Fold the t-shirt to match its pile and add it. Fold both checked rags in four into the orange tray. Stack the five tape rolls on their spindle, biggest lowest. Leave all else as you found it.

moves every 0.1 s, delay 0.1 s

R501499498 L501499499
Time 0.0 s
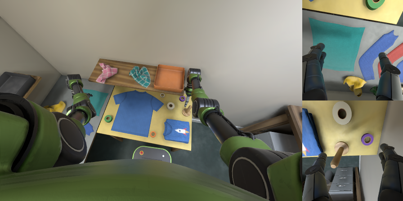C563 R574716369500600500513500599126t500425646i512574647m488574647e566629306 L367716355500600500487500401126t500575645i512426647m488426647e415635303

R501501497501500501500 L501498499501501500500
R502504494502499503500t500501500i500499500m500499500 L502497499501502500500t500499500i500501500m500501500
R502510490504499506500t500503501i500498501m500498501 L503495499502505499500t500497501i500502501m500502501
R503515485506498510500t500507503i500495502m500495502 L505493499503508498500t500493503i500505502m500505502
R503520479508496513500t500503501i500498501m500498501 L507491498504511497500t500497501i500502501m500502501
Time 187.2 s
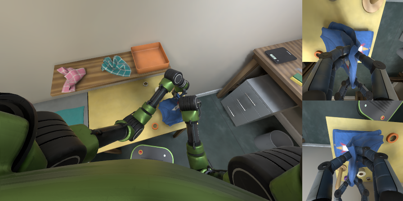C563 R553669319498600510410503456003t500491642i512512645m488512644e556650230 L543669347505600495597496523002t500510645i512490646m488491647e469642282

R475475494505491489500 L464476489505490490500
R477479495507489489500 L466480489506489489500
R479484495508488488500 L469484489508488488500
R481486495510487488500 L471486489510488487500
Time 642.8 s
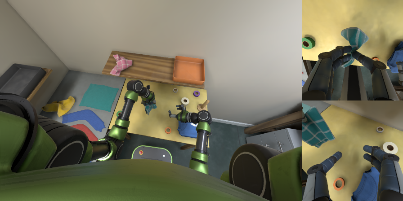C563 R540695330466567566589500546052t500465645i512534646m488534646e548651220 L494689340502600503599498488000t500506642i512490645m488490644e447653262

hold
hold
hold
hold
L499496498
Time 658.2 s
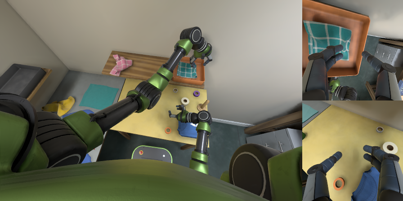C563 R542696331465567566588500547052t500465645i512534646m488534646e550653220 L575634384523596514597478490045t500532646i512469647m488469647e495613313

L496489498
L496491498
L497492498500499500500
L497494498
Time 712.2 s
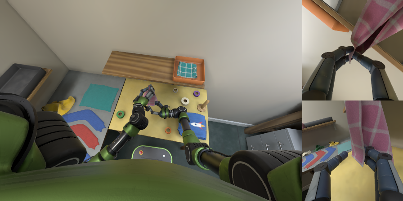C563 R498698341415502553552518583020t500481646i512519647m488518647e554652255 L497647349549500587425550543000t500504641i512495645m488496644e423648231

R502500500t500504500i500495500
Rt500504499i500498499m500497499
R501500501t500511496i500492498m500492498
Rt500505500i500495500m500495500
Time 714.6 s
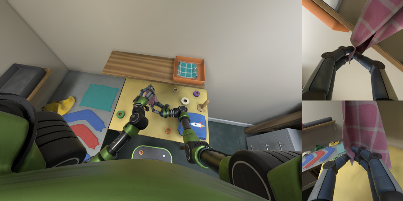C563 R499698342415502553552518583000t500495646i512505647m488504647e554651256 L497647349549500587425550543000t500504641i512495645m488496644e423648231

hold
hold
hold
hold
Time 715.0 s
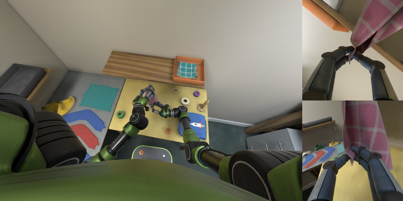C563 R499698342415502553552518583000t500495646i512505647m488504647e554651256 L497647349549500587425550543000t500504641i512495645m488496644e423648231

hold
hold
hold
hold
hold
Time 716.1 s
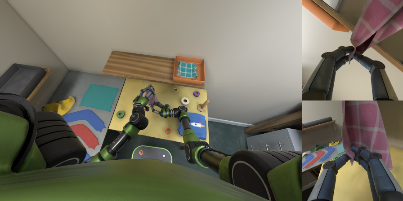C563 R499698342415502553552518583000t500495646i512505647m488504647e554651256 L497647349549500587425550543000t500504641i512495645m488496644e423648231

hold
hold
hold
hold
hold
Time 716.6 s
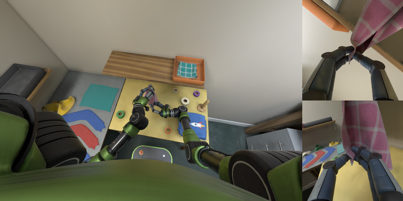C563 R499698342415502553552518583000t500495646i512505647m488504647e554651256 L497647349549500587425550543000t500504641i512495645m488496644e423648231

hold
hold
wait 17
R501498498500500498500 L498500499499500500500
R502497497501500496500 L497501498498499499500
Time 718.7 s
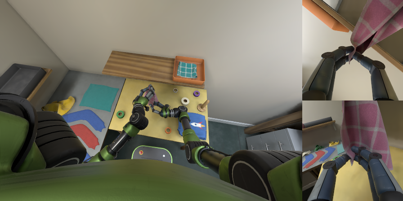C563 R499698342415502553552518583000t500495646i512505647m488504647e554651256 L497647349549500587425550543000t500504641i512495645m488496644e423648231

R503494496501501493500 L494501497496497497500
R505492494502502490500 L491502495495496495500
R506490492503502486500 L488503494493495493500
R507488491504503484500 L486504493492494492500
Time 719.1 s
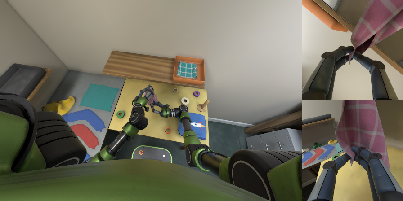C563 R500696341416508554554512583000t500495646i512505647m488503647e554653249 L495648348547502588425554539000t500504641i512495645m488496644e423648230

R507487490504503482500 L485504493491493492500t500486493
R508487490504504482500 L485504493490492492500
R508487490504504482500 L485504493490492491500
R507486490504504482500 L485505492490492491500
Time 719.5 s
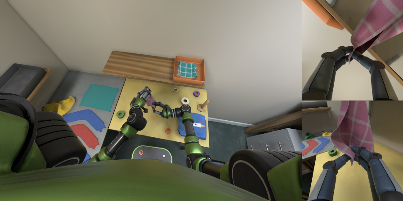C563 R503693338422524558559496581000t500496646i512505647m488503647e554653238 L489650346540508592429566525000t500503641i512495645m488496645e422647228

R506486490504503481500 L485506492490492491500t500486492i500514493
R506486490504503481500 L485506492490493491500
R506487490504503481500 L485506492490493491500
R505488490504503482500 L485506492490493491500
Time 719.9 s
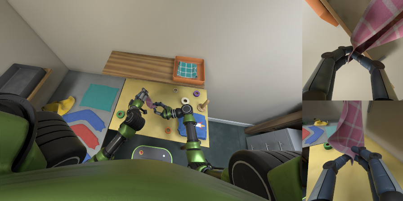C563 R505689336429536561559482579000t500496646i512505647m488503647e554653229 L485652344534514593434574513000t500503641i512495645m488496644e421647226

R504488491504503482500 L485506491490492492500
R504488491503504482500 L486507491490492492500
R504488490503504481500 L486507491490492491500
R503487491504504481500 L486507492490493491500
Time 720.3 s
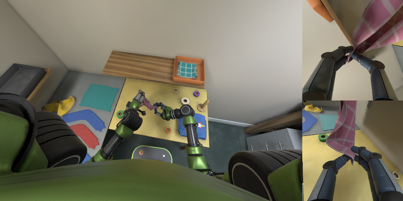C563 R507685333442548565556466575000t500496646i512505647m488503647e555652223 L479654342527522594441581498000t500503641i512494645m488496644e421646225

R503487491504503481500 L486507491490493491500
R502488491504503481500 L486507491490493491500
R502488491504503481500 L487508491490492491500
R502489490504503481500 L487508491490492491500
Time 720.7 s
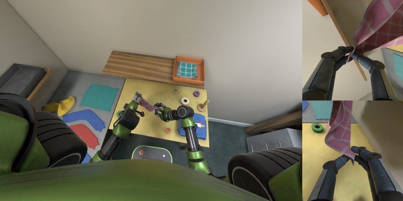C563 R508682330456557569550451572000t500496645i512504647m488503647e557652220 L475657339522530593451585484000t500503641i512494645m488496644e422645222

R502489491504503482500 L487509491490493491500t500486493
R501489491503503482500 L487509490490493492500
R501489491503503482500 L487510490490493492500
R501489491504504481500 L488510490491492491500
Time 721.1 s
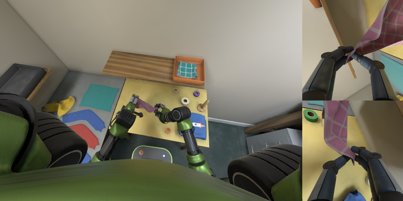C563 R509679328468561572542441569000t500496645i512504647m488503647e560651219 L471660336518537591459587472000t500503641i512494645m488496645e424645219

R501489491504504481500 L487510490490492491500
R501489491504503481500 L487510490490492491500
R500489491504503481500 L487511489490493491500m500512494
R500490492504503481500 L488511489490493491500
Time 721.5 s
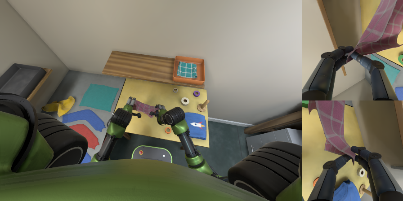C563 R510676325484563576530430565000t500496645i512504647m488503647e563651221 L467664333514546588471587460000t500503641i512494645m488496645e427644217

R499490492504504481500 L488512489490493491500
R499490492503504482500 L488511490490493491500
R499491492503503483500 L489511490491493492500
R499492493503503485500 L491510491492494493500
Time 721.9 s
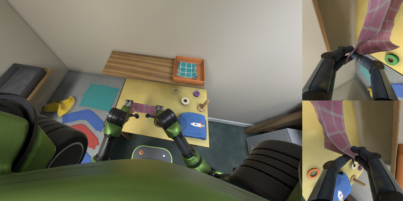C563 R510672322502561579516422560000t500497645i512504647m488503647e563652226 L462668330512555583485584447000t500503641i512494645m488496645e431644214

R499494494502502488500 L493508493494495495500
R500495496502502491500 L495505494496496496500
R500497497t500523486 L497503496
L499501498499499499500
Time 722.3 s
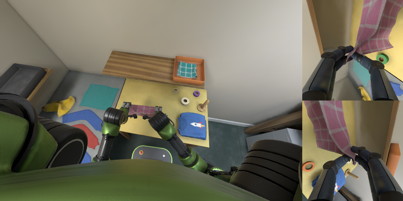C563 R510671321510559580508419558000t500497645i512504647m488503647e562653229 L460670328511558580491581442000t500503641i512494645m488496645e433643212

hold
hold
hold
hold
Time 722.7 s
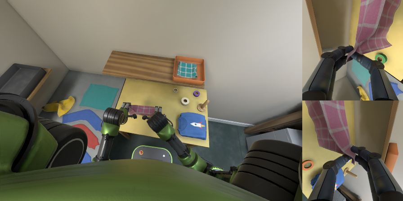C563 R510671321511559580508419558000t500497645i512504647m488503647e562653229 L460671328511559580492581442000t500503641i512494645m488496645e434643212

hold
R501500500
hold
hold
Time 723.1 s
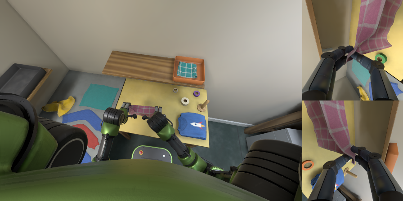C563 R510671321511559580508419558000t500497645i512504647m488503647e562653229 L460671328511559580492581442000t500503641i512494645m488496645e434643212

hold
R500500500
hold
hold
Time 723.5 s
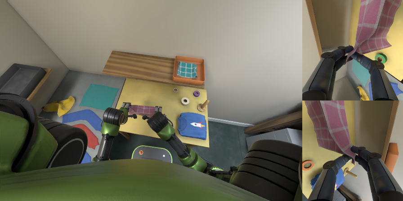C563 R510671321511559580508419558000t500497645i512504647m488503647e562653229 L460671328511559580492581442000t500503641i512494645m488496645e434643212

L500500499
R501501499 L499501499
R501502499499500500500 L499502500499500500500
R502503499 L499503500
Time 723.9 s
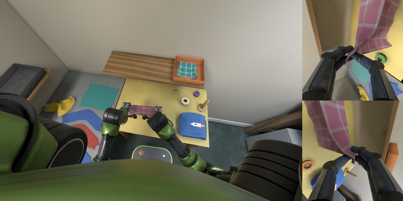C563 R510671321511559580508419558000t500497645i512504647m488503647e562653229 L460671328511559580492581442000t500503641i512494645m488496645e434643212

R502504500 L499504500
R502505500499500500500 L499505500499500500500
R502506499498500500500 L499505500498500500500
R502505499 L499505500
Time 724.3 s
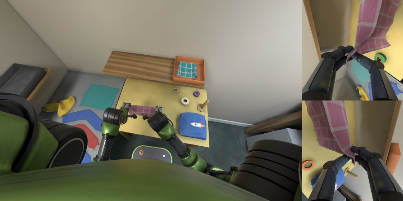C563 R510672321511560579508420559000t500497645i512504647m488503647e563652229 L460672328511560579491580441000t500503641i512494645m488496645e434644213

R502505499 L499505500
R502504500499500501500 L499504500499499500500
R501503500 L499503500
R501502499499500500500 L499502500
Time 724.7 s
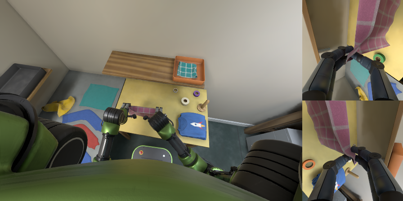C563 R511674321511561578508421561000t500497645i512504647m488503647e563652228 L459674328511561578492579440000t500503641i512494645m488496645e435644213

R501501499 L499501500499500500500
hold
hold
L500500499
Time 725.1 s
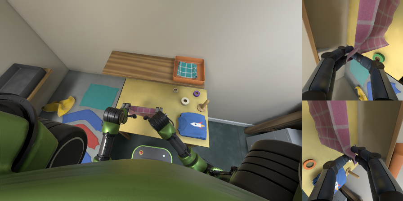C563 R511674321511562578508421561000t500497645i512504647m488503647e563652228 L459674328511562578492579439000t500503641i512494645m488496645e435644213

hold
hold
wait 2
R500500500500500501500 L500500500500501500500
R501501500500499501500 L500500500500502499500
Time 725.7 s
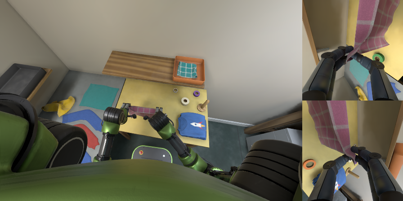C563 R511674321511562578508421561000t500497645i512504647m488503647e563652228 L459674328511562578492579439000t500503641i512494645m488496645e435644213

R501501499500498502500 L499501500500503497500
R501502499500497502500 L499502499500504496500
R501502499500497503500 L499503499499506495500
R501503499500496503500 L499503499499507495500
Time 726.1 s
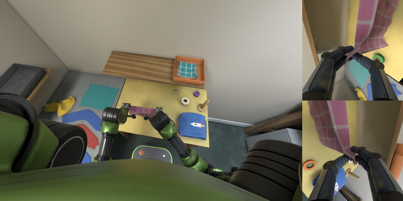C563 R511675321508562578508422561000t500497645i512504647m488503647e563652227 L459675328515562577492579439000t500503641i512494645m488496645e438644212

R501503499500496504500 L499503500498508494500
R501503499500495504500 L499503500498508494500
R501503499500496504500 L499503500499508494500
R501503499500496503500 L500502500499507494500t500486492
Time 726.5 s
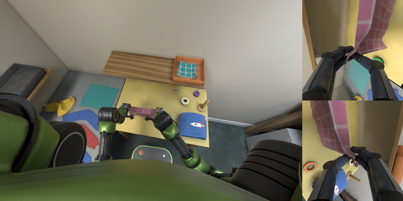C563 R511676321501562578509422562000t500497645i512504647m488503647e565652224 L459676328526562574492578438000t500503641i512494645m488496645e444645213

R501502499500497502500 L500502499499505496500
R500501500 L500501499499504497500
R500501500500499501500
L499500500
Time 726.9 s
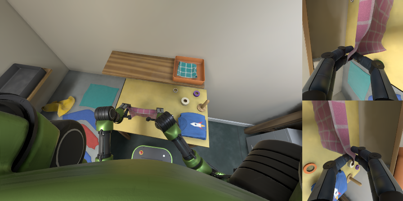C563 R511677321498562578509422562000t500497645i512504647m488503647e565651223 L459677328533561572491578438000t500503641i512494645m488496645e447645214

R500500499
hold
hold
hold
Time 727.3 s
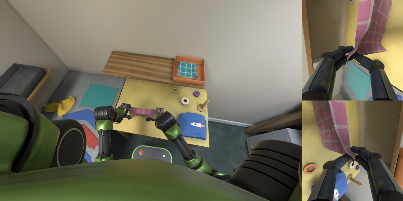C563 R511677321497562578509422562000t500497645i512504647m488503647e565651223 L459677328534561571491578438000t500503641i512494645m488496645e447645215

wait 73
R501502500 L500502500
R501504502498499500500 L500504501498500500500
R501507504497499500500 L500507504497500500500
R502510507496499501500 L501510507496500500500
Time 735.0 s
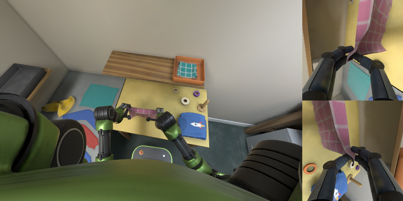C563 R511678321497563577509423563000t500497645i512504647m488503647e565652223 L459678328534562571491577437000t500503641i512494645m488496645e447646216

R502513510496500501500 L501513511496500500500
R502515513496500501500 L501515514496500501500
R502515515496500500500 L502515516496500501500
R502515516495500500500 L502515516495500501500
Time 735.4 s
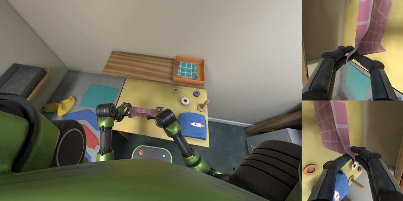C563 R512682325496566575510426566000t500497645i512504647m488503647e562652225 L459682332534565568491574434000t500503641i512494645m488496645e446648222

R503514517495500500500 L502514517495500500500
R503514518496500500500 L502514517496500500500
R503513518496500500500 L502514518496500500500
R503513518497500501500 L502513518497500501500
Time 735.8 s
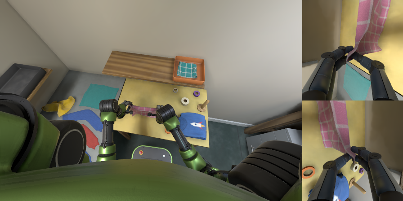C563 R513687330496570571509429570000t500497645i512504647m488503647e558653230 L460687337533568565491571430000t500503641i512494645m488496645e445650229

R503513518497500501500 L502512519497500501500
R503513518497500501500 L503512518497500501500
R503513518497500500500 L503513518497500500500
R503513518497500500500 L503513517497500500500
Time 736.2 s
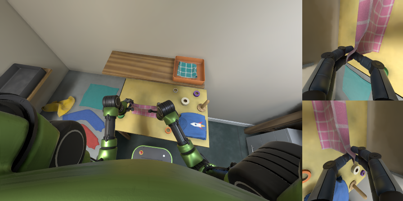C563 R513691336495573569510432573000t500497645i512504647m488503647e555653235 L461691344533571562490568428000t500503641i512494645m488496645e444652237

R503514517497500500500 L502514517497500500500
R503514517497500500500 L502514516497500500500
R503515516497500500500 L502515516497500501500
R502515516 L502515516497500501500
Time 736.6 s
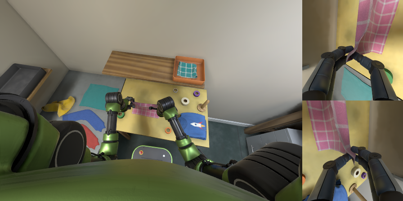C563 R514696342495575566510435575000t500497645i512504647m488503647e553653240 L462696349533573560490566425000t500503641i512494645m488496645e444653244

R502516515498500501500 L502515516
R502516515498500501500 L502516516498500500500
R503516515 L502516515498500500500
R503516515498500500500 L502516515497500500500
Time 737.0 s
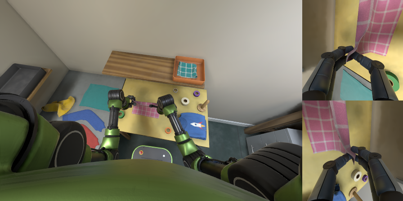C563 R515702347494577564511437577000t500497645i512504647m488503647e551653245 L463702355532575558490564423000t500503641i512494645m488496645e444653250

R503516515498500500500 L502516514
R502516514497500500500 L502516515498500500500
R502516514 L502517514498500500500
R502516514498500500500 L502516514498500501500
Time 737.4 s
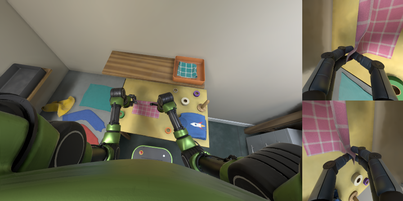C563 R515707352494578562511439578000t500497645i512504647m488503647e549652251 L463707360532577556490561422000t500502641i512494645m488496645e445653257

R502515513498500500500 L502515512498500501500
R502514511 L501512511
R502510508 L501510508499500500500
R502507505499500500500 L501507506499500500500
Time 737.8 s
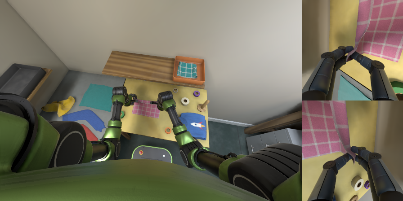C563 R517714357493580560510440580000t500497645i512504647m488503647e550653256 L465714363531578555490560420000t500502641i512494645m488496645e447654261

R501504502
hold
hold
hold
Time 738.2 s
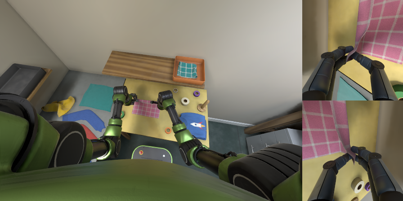C563 R517715358494580560510441580000t500497645i512504647m488503647e550652257 L465715365531578554490559420000t500502641i512494645m488496645e447654262

hold
hold
hold
R501498499
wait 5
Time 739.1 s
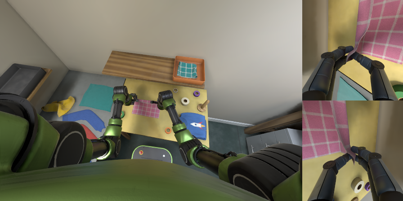C563 R517715358494580560510441580000t500497645i512504647m488503647e550652257 L465715365531578554490559420000t500502641i512494645m488496645e447654262

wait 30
R500501498 L500501498
R500502496499500501500 L499502497499500500500
R499504494 L499504495499501500500
R499506492498501501500 L498505494498501500500
R499508490498501500500 L498507492498501501500
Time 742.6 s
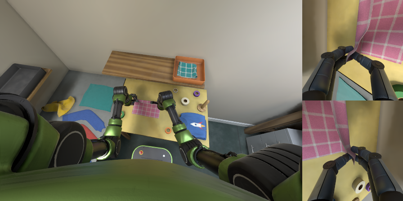C563 R517717356493581558511442581000t500497645i512504647m488503647e550653256 L464717363531579552490558419000t500502641i512494645m488496645e447654262

R499510488497502500500 L498509490497501501500
R498511487497502500500 L498511489497502501500
R498512486497502500500 L498511488497502500500
R498512486496501501500 L498511489496501501500
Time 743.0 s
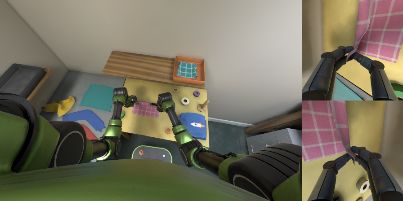C563 R516720353494582556512445582000t500497645i512504647m488503647e550653255 L464720361532581550488555418000t500502641i512494645m488496645e447654262

R498512486496501501500 L498511489496501502500
R498511486495501501500 L498511489495501502500
R498511486495501501500 L498512489495501502500
R498511487495501501500 L498512489495500502500
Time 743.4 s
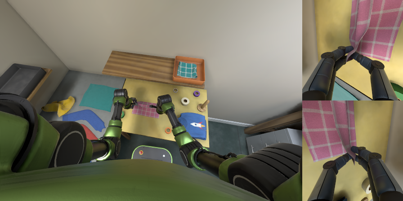C563 R515724349494585552514449585000t500497645i512504647m488503647e550653254 L463724357531584545486551415000t500502641i512494645m488496645e447654262

R498512487495501501500 L497511489495500503500
R497511487495501501500 L497511489495500503500
R498511486494501501500 L498511488495500503500
R498511486494501500500 L498510488495500503500
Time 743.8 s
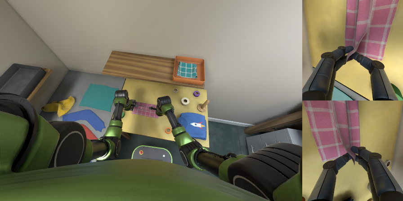C563 R514728345494588547515454588000t500497645i512504647m488503647e550653254 L462728354528587541484546412000t500502641i512494645m488496645e447654262

R498511486494501500500 L498510487495500503500
R498509487494501500500 L498509488495500503500
R499508488495501500500 L498508489495499503500
R499506491496501500500 L499506491496499502500
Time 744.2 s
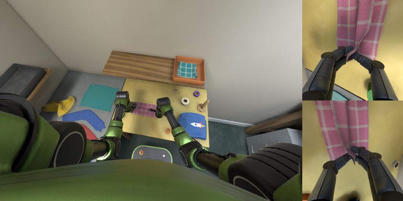C563 R514731341494591541516460590000t500497645i512504647m488503647e550653255 L462731350525590536483540410000t500502641i512494646m488496645e447654262

R499504493497500500500 L499504493497499502500
R500502495498500500500 L500502496498500501500
hold
hold
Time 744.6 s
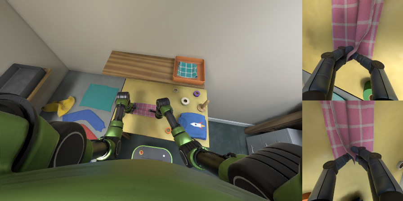C563 R514732339494592539517462591000t500497645i512504647m488503647e550653255 L462732349524591533483538409000t500502641i512494646m488496645e447654262

L500499499
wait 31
R500500498 L499500498
R500500497 L499500497
R500501495 L499500496
R500500494 L499500496
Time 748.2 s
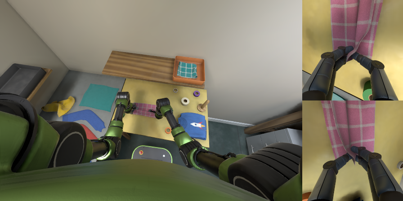C563 R513732338494592539517462591000t500497645i512504647m488503647e550653255 L461732348524591533483537409000t500502641i512494646m488496645e447654262

R499501494 L500500496
R499500495 L500501496
hold
hold
